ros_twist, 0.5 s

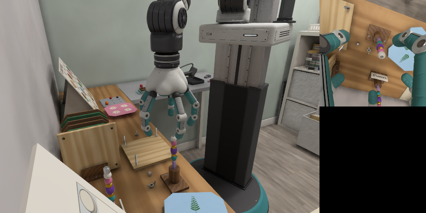R 667 135 198, 0 -1 -100, 85 53 0, 111, tips 0 -67 147, 58 -18 147, 36 50 147, -36 50 147, -58 -19 147. Camera 1028 454 444, -67 -64 -38, -68 73 -2

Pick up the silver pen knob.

twist: {linear: {x: 0.029, y: -0.093, z: -0.004}, angular: {x: 0.00, y: 0.01, z: 0.67}}
gripper: {position: 0.074}
thumb: {thumb_x: 0.000, thumb_y: 0.027, thumb_z: 0.000}
index: {index_x: -0.034, index_y: 0.010, index_z: 0.000}
middle: {middle_x: -0.021, middle_y: -0.028, middle_z: 0.000}
ring: {ring_x: 0.020, ring_y: -0.029, ring_z: 0.000}
little: {little_x: 0.034, little_y: 0.009, little_z: 0.000}
